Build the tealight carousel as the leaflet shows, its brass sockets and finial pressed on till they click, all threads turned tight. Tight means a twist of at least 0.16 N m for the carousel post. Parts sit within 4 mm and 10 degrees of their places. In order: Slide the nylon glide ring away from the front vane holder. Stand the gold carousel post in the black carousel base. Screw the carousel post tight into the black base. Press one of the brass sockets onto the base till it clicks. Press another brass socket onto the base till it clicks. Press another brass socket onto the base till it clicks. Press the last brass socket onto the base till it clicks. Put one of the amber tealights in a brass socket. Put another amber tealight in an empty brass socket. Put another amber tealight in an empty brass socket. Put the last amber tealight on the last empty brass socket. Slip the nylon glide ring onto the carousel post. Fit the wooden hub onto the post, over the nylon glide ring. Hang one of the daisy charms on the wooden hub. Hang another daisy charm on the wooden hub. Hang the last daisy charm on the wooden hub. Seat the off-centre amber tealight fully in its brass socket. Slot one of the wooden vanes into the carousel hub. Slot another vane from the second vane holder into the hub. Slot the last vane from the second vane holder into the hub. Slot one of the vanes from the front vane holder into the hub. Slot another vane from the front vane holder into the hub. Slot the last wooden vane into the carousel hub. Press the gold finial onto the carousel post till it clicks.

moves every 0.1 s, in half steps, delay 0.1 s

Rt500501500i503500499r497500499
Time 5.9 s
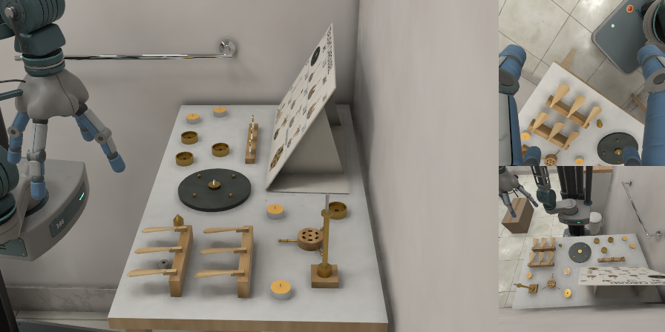C531 R421628476500600500519500598160t500407658i593500658m500593658r407500658e360587506

Rt500508501i516500492r484500492
Rt500529507i517500491r483500491
Rt500533506i517500490r483500490
Rt500533504i515500490r485500490
Rt500533499i513500490r487500490
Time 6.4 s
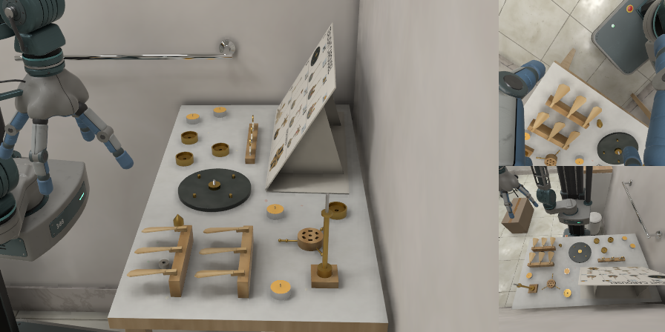C531 R421628476500600500519500598138t500435664i610500649m500593658r390500649e360587506

Rt500530496i512500490r488500490
Rt500524495i509500492r491500492
Rt500514495i506500494r494500494
hold
hold
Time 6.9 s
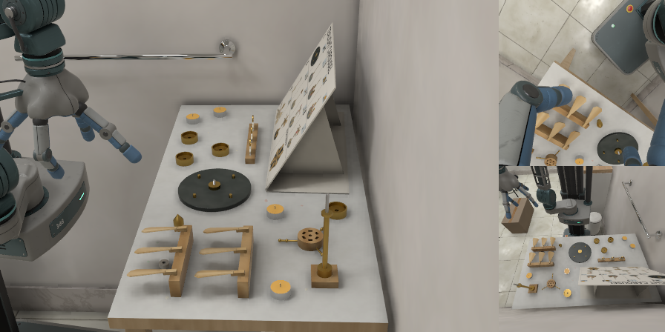C531 R421628476500600500519500598102t500472659i625500637m500593658r375500637e360587506

hold
R516532501500510500500
R533564502500520500500
R543586502500526500500
R547594501500528500500
R549598501500530498500
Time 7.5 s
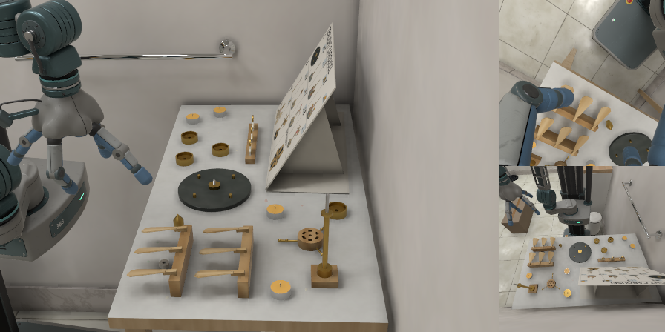C531 R427640476500600500531500595100t500474658i624500637m500593658r376500637e362587505

R547598503500530498500
R538586507502528491500
R525570512505526483500
R507550517509524474500
R496536519512520469500
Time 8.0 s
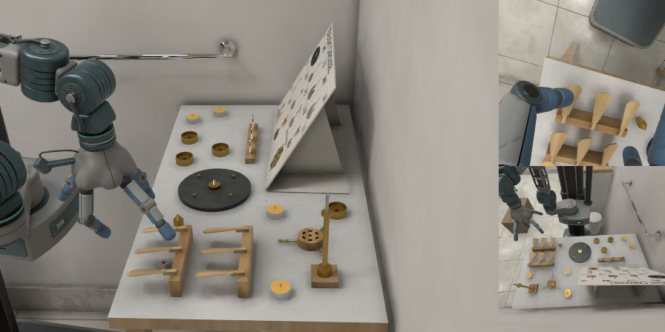C531 R437663478504600502554496584100t500474658i624500637m500593658r376500637e368586503

R490526520514518467500
R490524522516518466500
R488524523516516468500
R488524523518516468500
R490524522518516468500e458500506
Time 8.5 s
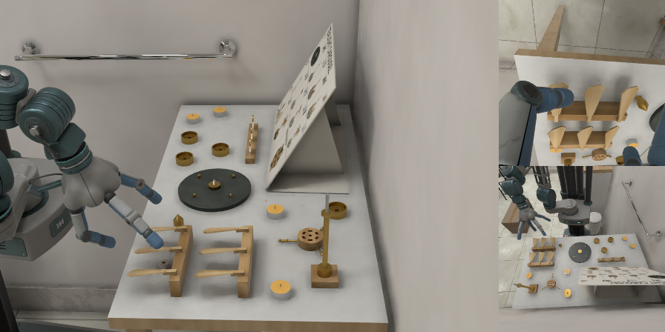C531 R436671483532594510563471572100t500474658i624500637m500593658r376500637e356587508

R490524522518516468500e463496497
R488526523521514470500e474494491
R490528520521512470500e484494479
R495534515518508468500e498496458
R498538511516506466500e515504440
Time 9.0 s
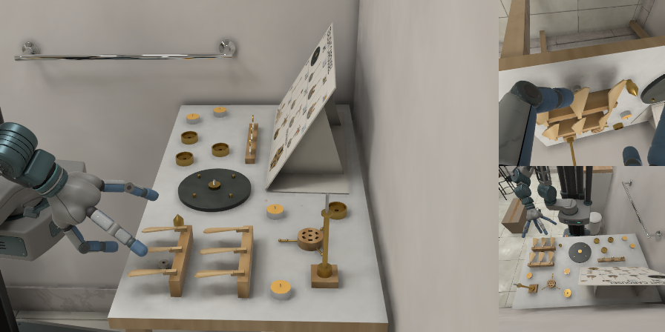C531 R435678490558579519560443556100t500474658i624500637m500593658r376500637e348586506

R501538506514504469500e526514436
R503532504510502476500e530520443
R504518499505500485500e518516464
Re505508485
R500500500500500498500
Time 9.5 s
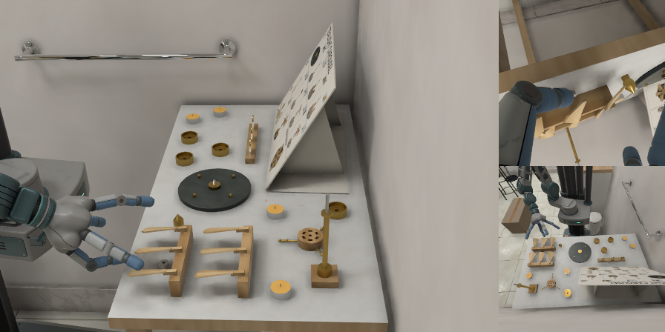C531 R436686491574562525547425548100t500474658i624500637m500593658r376500637e353589493

hold
hold
hold
hold
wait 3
R523506502500500502500
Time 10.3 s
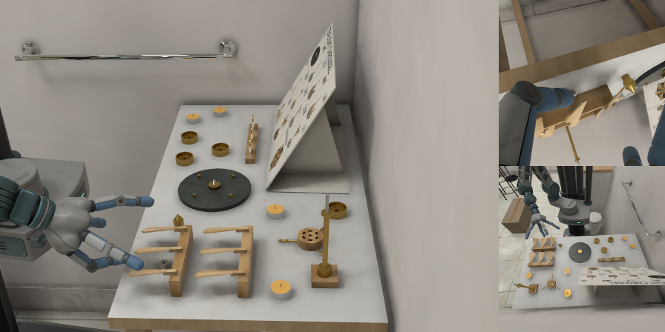C531 R436686491575562525546425548100t500474658i624500637m500593658r376500637e353589493

R544512506
R554512506498500502500e535510493
R548506505498500502500e526510499
R542500504e524508499
R544500504e524506499
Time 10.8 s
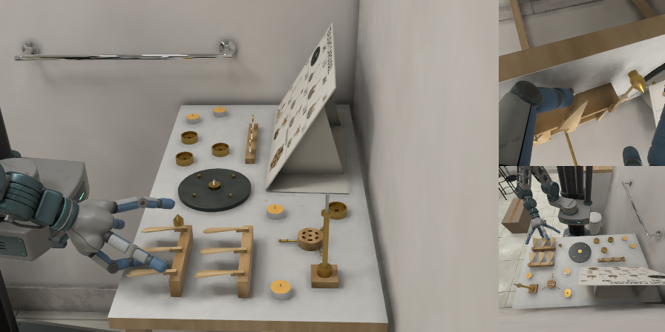C531 R446688493574563525547426548100t500474658i624500637m500593658r376500637e360591491

R544500504
R538500505
R527502503
R515504501
R504506501
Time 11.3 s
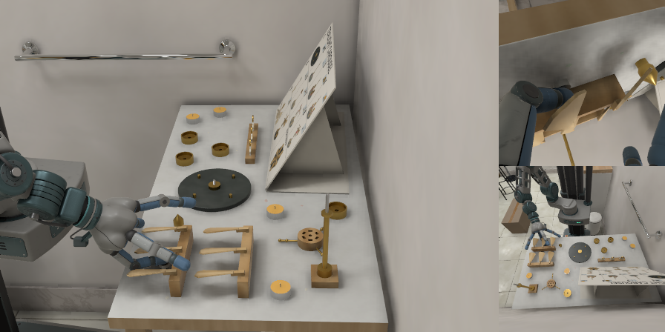C531 R456688493574563525547426548100t500474658i624500637m500593658r376500637e367592490

R502508500
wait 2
Rt500496501
Rt500495501
Rt500493502
R498504500t500492502
R494506501t500492503
R488508500t500491503
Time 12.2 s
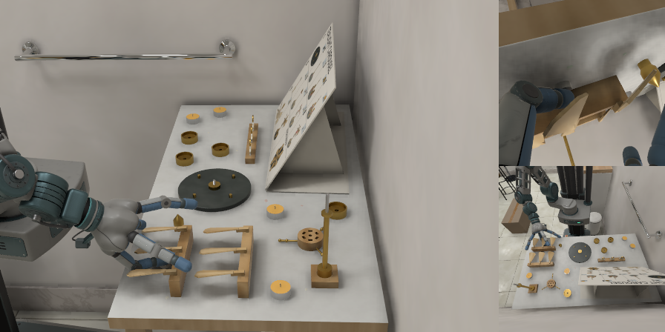C531 R456689493574563524547426548100t500474657i624500637m500593658r376500637e368593490

R482508499t500491504
R473508499t500489505
R467506498t500488505
R463506497t500486505
R463508497t500485503e474502503
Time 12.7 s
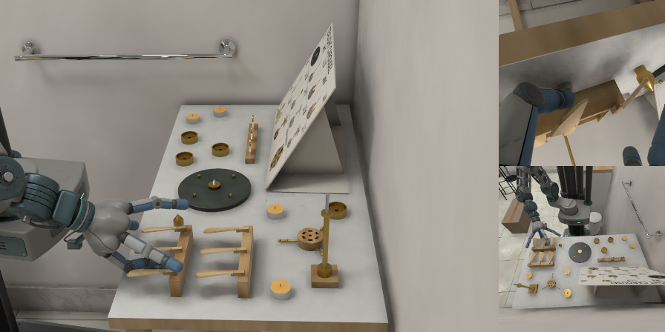C531 R451689493574562524547426548099t500475658i624500637m500593658r376500637e365592490

R463510497t500484502e471504506
R461510499t500483501e474504505
R471508499e480502504
R484510499t500484502
Rt500485504
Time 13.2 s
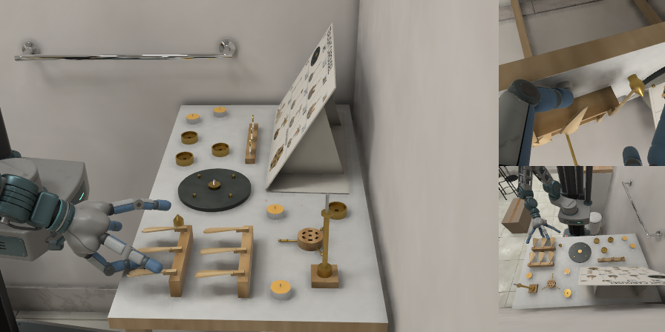C531 R443689493574562524547426548101t500473656i624500637m500593658r376500637e358593492

Rt500487506
Rt500492506
Rt500496505
R501508506t500494505
R503506518502500502500t500492505
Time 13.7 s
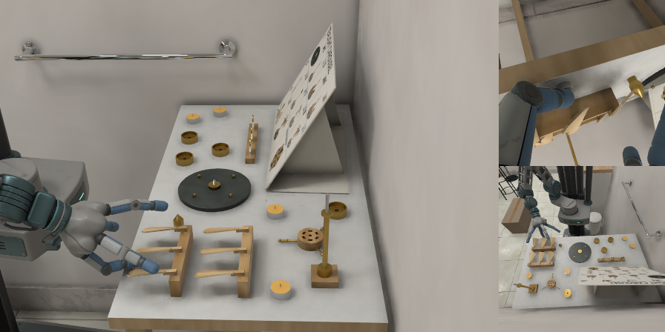C531 R442689492574563524547426548099t500475658i624500637m500593658r376500637e357593492

R502504534503498504500t500489504
R503506548502496502500t500487502e498498523
R503506560500494502500t500486499e497504529
R500506565500490502500t500489497e499502527
R503508567502488502500t500489497e509500517
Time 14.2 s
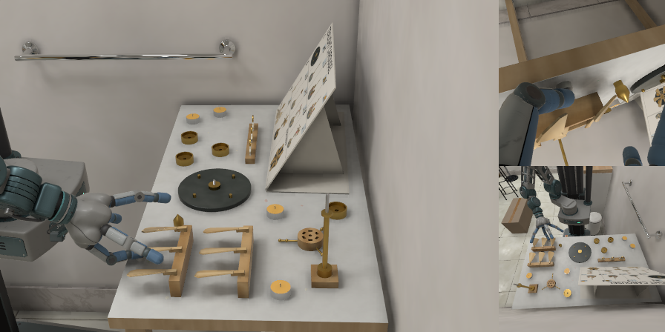C531 R442689501573563526547426549100t500474658i624500637m500593658r376500637e356592497

R503508567502484500500t500491500e516504509
R503506567502480500500t500493504
R503506567502478502500t500501505
R504506566502478502500t500510503
R506506566500478500500t500510503
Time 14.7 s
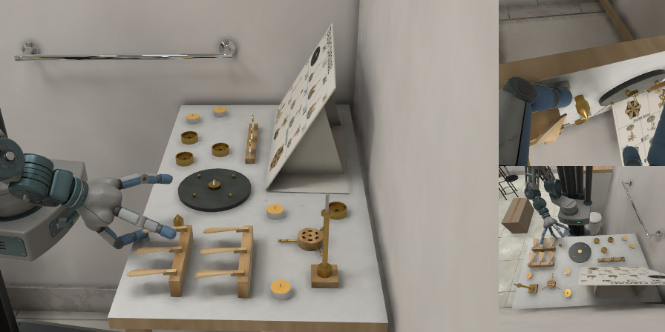C531 R443689517568564536540426555101t500473655i624500637m500593658r376500637e358592500

R508502566500478500500t500508502
R506500564502478500500t500500503
R503500560502478500500t500494501
R501500561500478500500t500492499
R502498563500478500500
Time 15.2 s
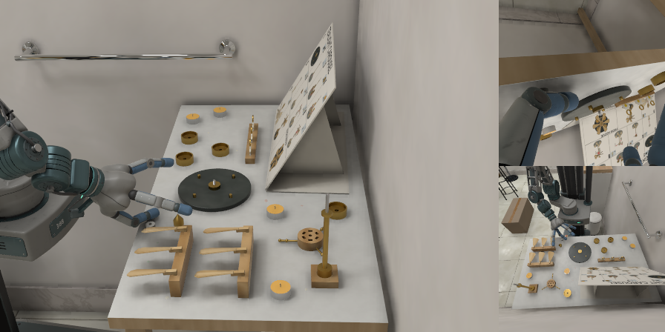C531 R444690534560564549528426561094t500480659i624500637m500593658r376500637e365592501

R502498563500480500500
R501500561500480500500
R501500561500480500500t500499500
R501500561502478500500
R501500561502478500500
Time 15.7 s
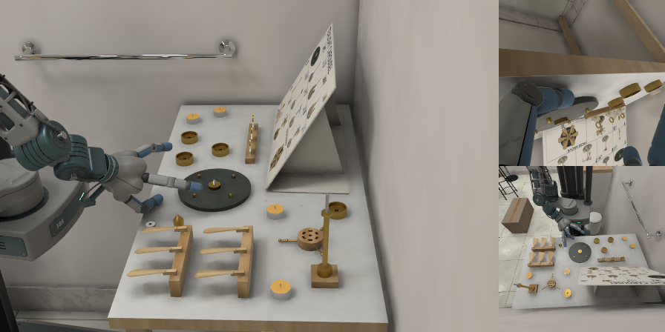C531 R444690551549564559516427566100t500474658i624500637m500593658r376500637e372593504

R501500561500478500500
R502500563500480500500
R499500561500480500500e526510517
R501500561500478500500e528510517
R501500561500478500500
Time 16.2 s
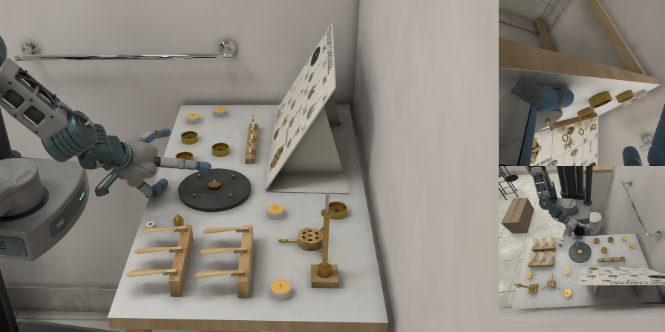C531 R444690567537564568503426568100t500474658i624500637m500593658r376500637e380595507

R503500558500480500500
R502500553500482500500
R500500543502486500500e533504512
R500500531502490500500
hold
